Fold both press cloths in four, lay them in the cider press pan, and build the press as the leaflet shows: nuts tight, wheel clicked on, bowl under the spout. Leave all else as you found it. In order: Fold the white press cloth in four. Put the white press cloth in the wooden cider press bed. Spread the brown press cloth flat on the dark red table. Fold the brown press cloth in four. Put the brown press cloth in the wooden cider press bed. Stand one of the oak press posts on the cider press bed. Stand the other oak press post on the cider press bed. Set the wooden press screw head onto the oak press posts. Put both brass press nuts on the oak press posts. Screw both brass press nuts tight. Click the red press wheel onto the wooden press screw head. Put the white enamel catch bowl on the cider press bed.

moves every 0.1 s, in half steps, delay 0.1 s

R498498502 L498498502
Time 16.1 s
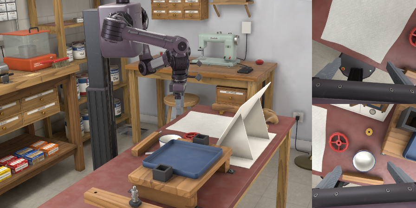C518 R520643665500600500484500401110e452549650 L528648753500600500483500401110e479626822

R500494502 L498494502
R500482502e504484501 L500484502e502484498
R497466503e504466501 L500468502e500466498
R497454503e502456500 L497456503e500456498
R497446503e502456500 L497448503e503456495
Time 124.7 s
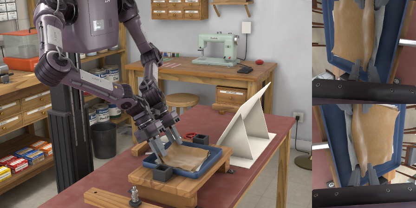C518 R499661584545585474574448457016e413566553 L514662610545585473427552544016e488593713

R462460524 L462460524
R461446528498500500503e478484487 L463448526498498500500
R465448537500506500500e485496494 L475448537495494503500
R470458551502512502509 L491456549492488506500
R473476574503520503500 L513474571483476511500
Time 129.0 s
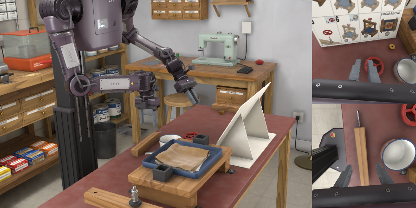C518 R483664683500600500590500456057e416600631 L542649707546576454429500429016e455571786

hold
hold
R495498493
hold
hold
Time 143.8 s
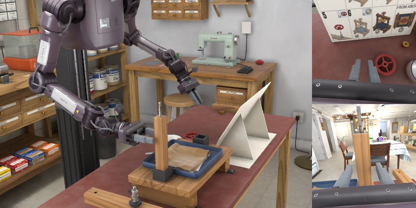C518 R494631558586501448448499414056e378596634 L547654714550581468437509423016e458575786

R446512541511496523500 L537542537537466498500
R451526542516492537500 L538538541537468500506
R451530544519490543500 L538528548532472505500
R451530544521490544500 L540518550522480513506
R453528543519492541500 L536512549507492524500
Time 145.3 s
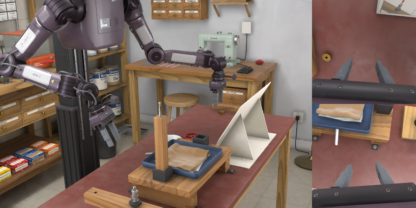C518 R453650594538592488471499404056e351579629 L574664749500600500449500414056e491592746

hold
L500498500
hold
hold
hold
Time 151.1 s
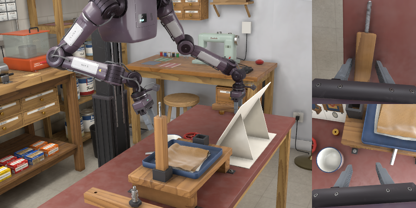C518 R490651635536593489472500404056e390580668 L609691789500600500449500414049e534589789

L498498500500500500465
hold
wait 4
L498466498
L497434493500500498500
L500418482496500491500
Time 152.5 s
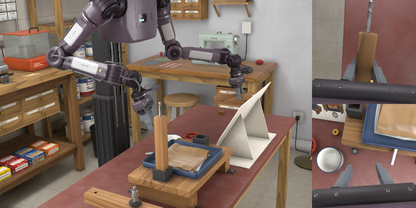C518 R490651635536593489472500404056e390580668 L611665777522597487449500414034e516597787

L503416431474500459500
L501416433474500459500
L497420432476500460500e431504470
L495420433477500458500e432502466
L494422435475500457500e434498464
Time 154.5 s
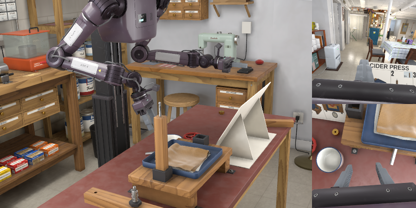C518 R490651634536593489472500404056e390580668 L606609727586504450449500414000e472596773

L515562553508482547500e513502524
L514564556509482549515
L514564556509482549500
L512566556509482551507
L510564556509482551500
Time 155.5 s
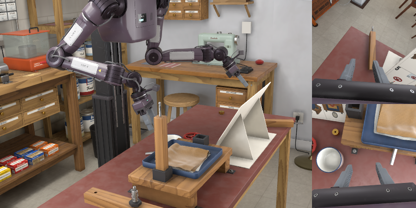C518 R490651634536593489472500404056e390580668 L613643755558580483489487402042e492600774

L502558554509482551500
L503556552509482549507
L503554552509480549500
L503552552507482549500
L500534537507488534500
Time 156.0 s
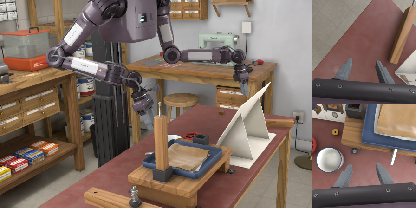C518 R490651634536593489472500404056e390580668 L615660770515599497512495401056e517598772

L496510516
hold
L496496499
L498498500500500500500
B502503494
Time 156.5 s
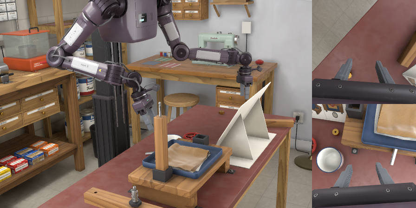C518 R490651635536593489472500404056e390580668 L615664774500600500518500402056e526596774

L500500500 B508510479
B516518461
B521525448
B524528441
B525529439
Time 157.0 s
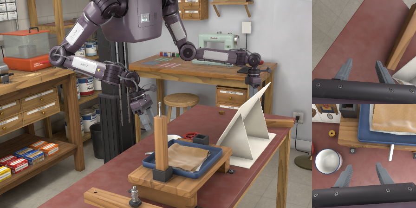C518 R488651634536592486464500407056e393580678 L624664763500600500509500400056e539595769

B523527443
B518521454
B512513470
B505505487
hold
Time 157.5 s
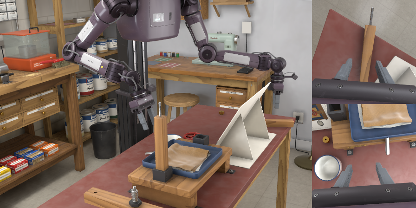C518 R487651634531593479445499416056e400580696 L647665732500600500488500401056e561596757

hold
hold
hold
hold
hold
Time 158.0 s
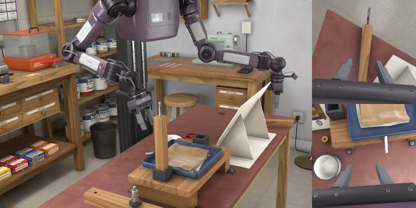C518 R486651634532592479445500417056e400580696 L646664731500600500488500401056e561596757

hold
hold
hold
L494546501
L490588500
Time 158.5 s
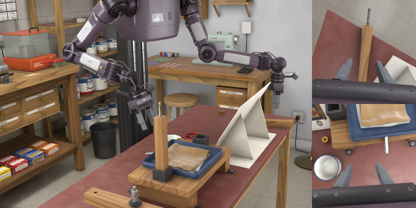C518 R486651634531593479445500417056e400580696 L646664731500600500488500401056e561596757

L491564502
hold
hold
hold
L498520498
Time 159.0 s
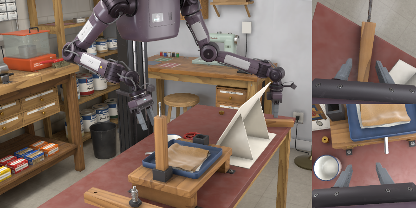C518 R486651634531593479445500417056e400580696 L645677731500600500488500401056e563595758

L503544495
L503548497
L500544498
L498536502
L498524502
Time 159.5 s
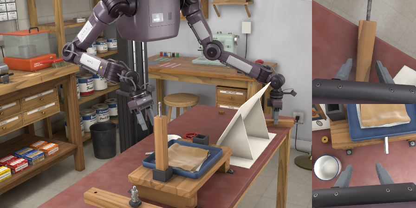C518 R486651634531593479445500417056e400580696 L646687730500600500488500401056e569592756

L498510502
hold
hold
L498500502500500500460
L498500502500500500460
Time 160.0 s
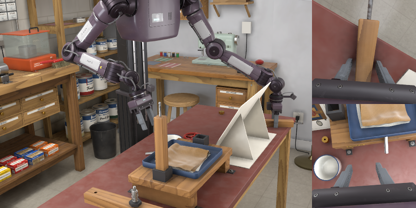C518 R486651634531593479445500417056e400580696 L646690730500600500488500401056e571591755

L498498500500500500460
hold
hold
L498498502498500500460
hold
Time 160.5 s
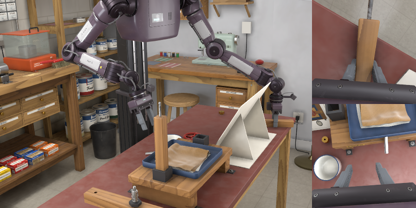C518 R486651634531593479445500417056e400580696 L645691730500600500488500401034e571591755

L498498502500500498500
hold
hold
L500498500
hold
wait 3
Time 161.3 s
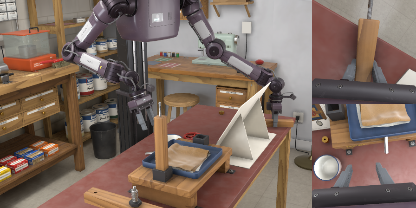C518 R486651634531593479445500417056e400580696 L645691730500600500488500401034e571591755

hold
hold
L502496500
hold
hold
L498498502
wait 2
Le510494509
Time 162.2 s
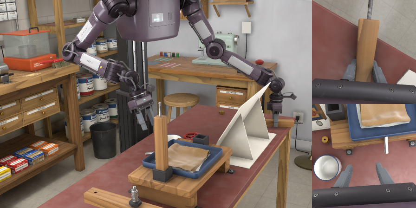C518 R486651634531593479445500417056e400580696 L646691730500600500488500401034e571591755

Le517490514
Le521488515
Le524488514
L500492502e520490513
L500464500e499502520
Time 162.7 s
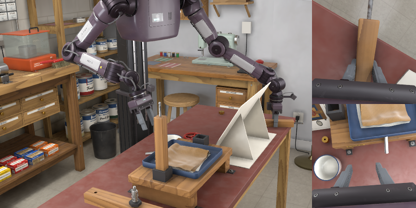C518 R486651634531593479445500417056e400580696 L646691730500600500488500401034e575588758

L494436499498502500500
L480426499491504494500
L461432499483506486500
L440442501475510476500e395536564
L424448501470512471500e382522586
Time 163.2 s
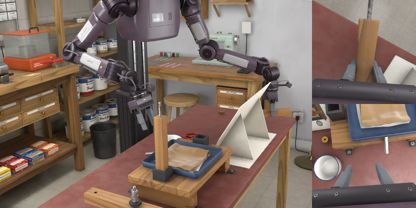C518 R486651634531593479445500417056e400580696 L641675729509599491484492402034e564594768

L414450501466512470500e373504590
L412450500462514469500
L411450502462514467500
L411450502464514467500
L411450504464514467500
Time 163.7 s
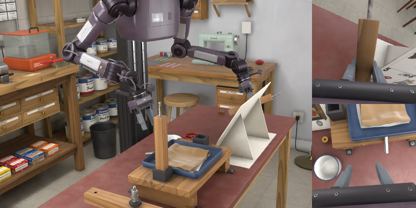C518 R486651634531593479445500417056e400580696 L617661730533584457466468412034e528594791

L411450504464514467500
L414452501464512467500
L417454495464512467500
L420456490464514467500
L422458482464514467500
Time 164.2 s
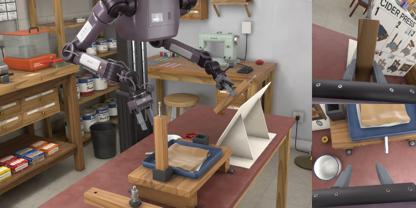C518 R486651634531593479445500417056e400580696 L593648729548551429443456430034e497580797

L425460477464514467500
L429462469466514470500
L438466459476520478500
L443470446487526485500
L450472433492528488500
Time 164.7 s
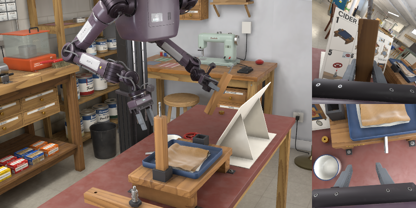C518 R486651634532592479445500417056e400580696 L573638720544517412422458454034e490573798

L453472426494528488500
L457472420495528487500e523520499
L458474416495528487500
L463474410494528488500
L467474404494528488500
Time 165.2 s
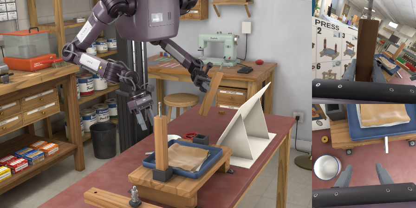C518 R486651634531593479445500417056e400580696 L560631698520508402408466478034e496577800

L469476401494528488500
L470476399495528487500
L469474401497528487500
L469474403496528489500
L467476402494528488500e555544439
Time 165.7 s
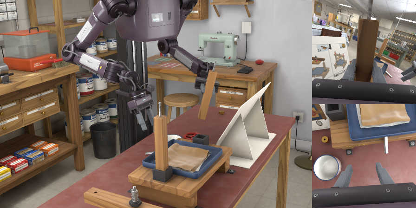C518 R486651634531593479445500417056e400580696 L552624670494502400403478506034e510589792

L469476403495526487500
L469476403495526487500
L469476403494528488500
L470476405496528489500
L470476407496528489500
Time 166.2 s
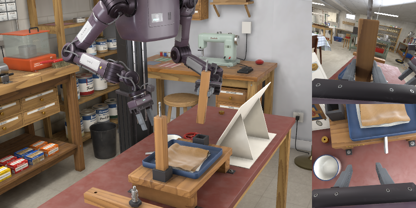C518 R486651634531593479445500417056e400580696 L543618642468499405406490532034e527599773

L471480411495526487500
L473490422494524488500
L483514449497516493500
L495536478
L500528498
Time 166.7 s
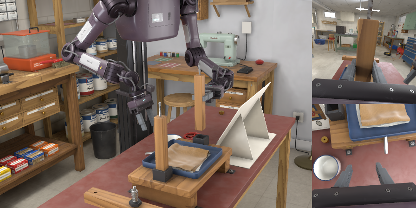C518 R486651634531593479445500417056e400580696 L536617622449500414414500551034e544599750

hold
hold
hold
hold
L502502500
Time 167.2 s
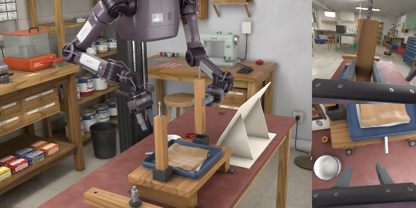C518 R486651634531593479445500417056e400580696 L536621622449500414414500551034e545599748

L502506500
L502508502
L502508502
L502508502
L502508502
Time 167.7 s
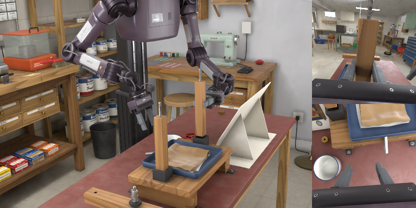C518 R486651634531593479445500417056e400580696 L537623621449500414414500551034e546599747

L502510502
L502508502
L500508502
L500508502
L502510502
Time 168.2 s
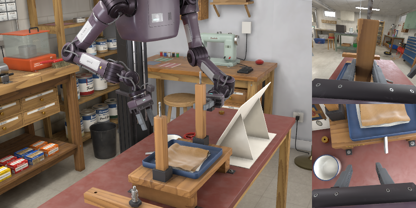C518 R486651634531593479445500417056e400580696 L537626621449500414414500551034e547598746

L502510502
L500508502
L500508502
L502508502
L502508502
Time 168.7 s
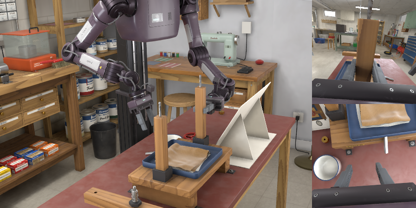C518 R486651634531593479445500417056e400580696 L537629621449500414414500551034e548598745

L500508502
L500508502
L501510504
L502510502
L500508502
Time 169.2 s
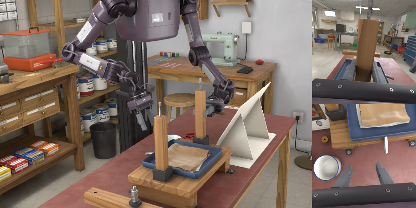C518 R486651634531593479445500417056e400580696 L537633621449500414414500551034e549597744

L500508502
L502508502
L502508502
L502508502
L500510502
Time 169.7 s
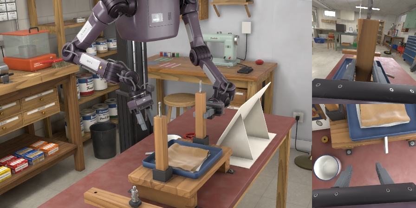C518 R486651634531593479445500417056e400580696 L537635621449500414414500551034e550597742

L500498502
hold
hold
hold
hold
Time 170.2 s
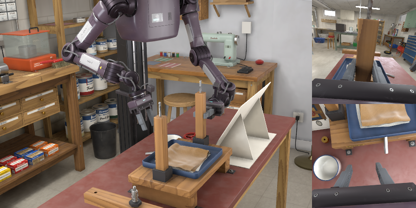C518 R486651634531593479445500417056e400580696 L537635621449500414414500551034e550597742

hold
L502498502500500500522
hold
hold
L499500504
hold
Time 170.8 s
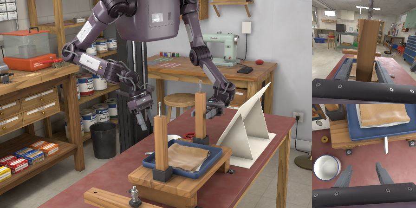C518 R486651634531593479445500417056e400580696 L537635621449500414414500551056e550597742

hold
hold
hold
hold
hold
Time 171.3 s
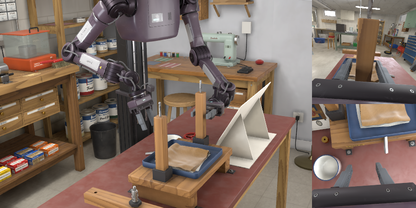C518 R486651634531593479445500417056e400580696 L537635621449500414414500551056e550597742

L501498504
hold
hold
hold
R479498458491514496500 L519494535
R456500414483530492500 L538490568500498500500
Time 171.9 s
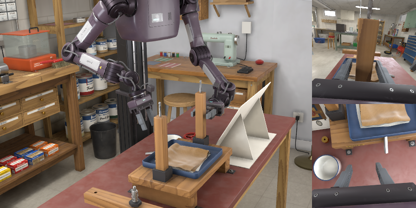C518 R486651634531593479445500417056e400580696 L537635621449500414414500551056e550597742

R447500402482534490500 L542492584506494499500
R447498402480534489497 L542498584512490501500
R447498400479534491497 L545510590525482499500
R447498400479534491500 L546518595537472500500
R445498399479534491500 L545520599541468499500
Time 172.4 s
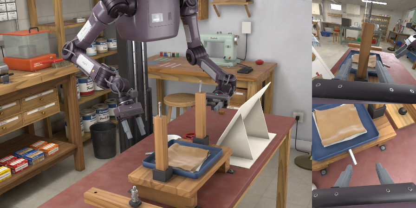C518 R473651608529584455422493438056e400580697 L549635642457511410410495543056e545600766

R445498401479536491500 L547522601541468499500e443482589
R445498401480536489500 L546524603541468499500e447476578
R445496399479534491500 L546524603541468499500e455472570
R445496401479534491500 L546522603541468499500e463470561
R444498403479534491500 L546522603543468500500e469468554
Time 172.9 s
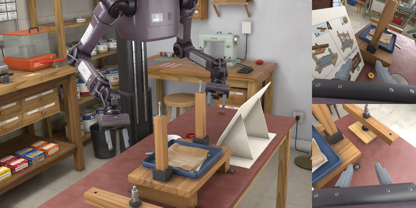C518 R457651580517571432406492468053e407586693 L561641671485548413402485509056e530594791

R444496403480536489497 L546522605543468500500e473468547
R444496405480534489500 L545522609541470499500e477472540
R450498415483530492500 L545522609541470499500
R458496431485526494500 L543522608543468500500
R476496462491516496500 L543520610543468500500
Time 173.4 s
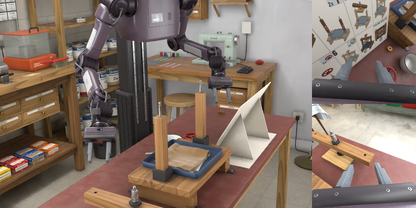C518 R442651553500557418400498499050e417593681 L574647700508579439404489474056e523586804

R492496490 L539518605539470499500
L526512565525482499500
L509506523
L502502502
R500500500
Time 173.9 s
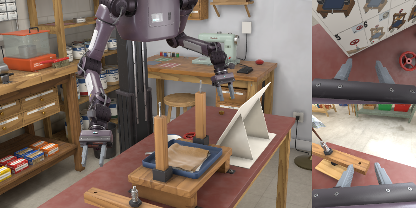C518 R439650548495554416400500506050e420594677 L582650720518592465412500453056e522583808

hold
hold
R502496502
L498502502
hold
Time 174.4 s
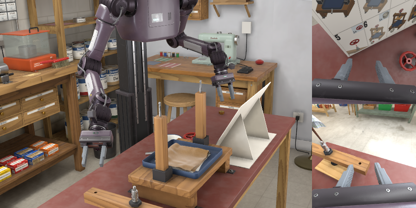C518 R439651548495554416400500506050e420594677 L582650720518592465412500453056e522583808

hold
hold
B501497504
B502487516
B504473532
B507461547
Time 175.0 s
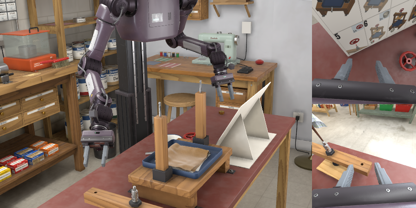C518 R442650546496554416400500504050e420594674 L581651721519592465412499452056e519583807

B510453556
R495504495 B510450559
B509453557
B508460550
B506470538
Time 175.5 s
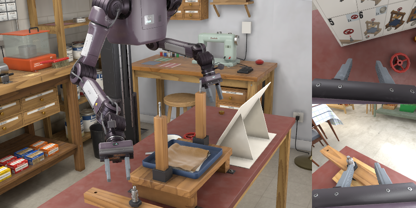C518 R467651520514554417401500484050e420594642 L567651719526592470424500435056e490583792

B503483521
hold
hold
hold
hold
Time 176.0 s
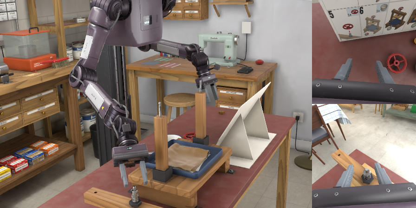C518 R478650513520554418403500477050e422594632 L564651720528592472429500429056e480582786

hold
hold
hold
hold
hold
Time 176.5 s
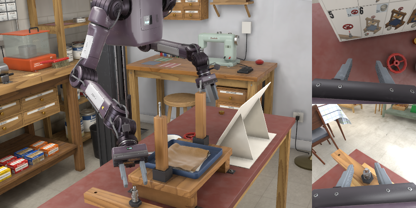C518 R478651513520554418403500477050e422594631 L564651719528592472429500429056e480583786

hold
R496524491
R494550480500498500500
R498550481
R501538488
